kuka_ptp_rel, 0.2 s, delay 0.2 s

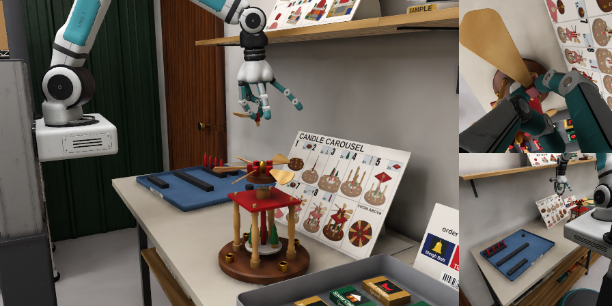R joints 24 17 103 4 58 43, 544 -204 351, 7 3 -100, 36 -93 -1, 158, tips 0 28 98, 11 -3 146, 69 94 130, -69 95 129, -13 -3 147. Torso joints 816. Base. Camera -14 -1262 506, 39 89 -22, 91 -41 -2

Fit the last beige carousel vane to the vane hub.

PTP_REL {A1 3.08, A2 2.20, A3 -3.05, A4 0.00, A5 1.18, A6 12.48}
